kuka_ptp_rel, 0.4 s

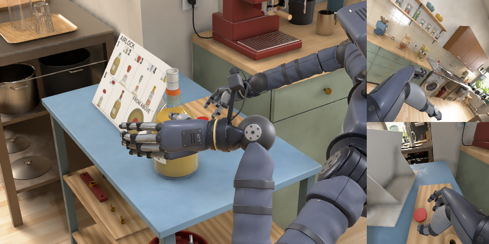R joints 75 72 -99 86 33 -22 122, 641 -466 834, 53 45 -72, 65 -76 0, 44, tips 15 6 124, 15 87 125, 6 44 74, -10 41 65, -21 39 59. L joints 35 61 20 141 45 -91 114, 457 350 1246, 86 -45 -22, -48 -87 -11, 96, tips 15 12 123, 21 -106 124, 4 -106 125, -13 -107 122, -28 -104 102. Torso joints 623. Base. Camera -15 1232 1799, 36 -80 -49, -92 -40 -3

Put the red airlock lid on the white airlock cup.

R: PTP_REL {A1 -4.40, A2 -4.60, A3 2.60, A4 -4.23, A5 -5.11, A6 0.39, A7 4.68}
R: GRIP(31.6)
R: SET_thumb({thumb_x 0.1, thumb_y 3.7, thumb_z 0.0})
R: SET_index({index_x 0.0, index_y -5.1, index_z 0.0})
L: PTP_REL {A1 -0.01, A2 0.01, A3 0.18, A4 0.11, A5 0.11, A6 -0.11, A7 0.01}
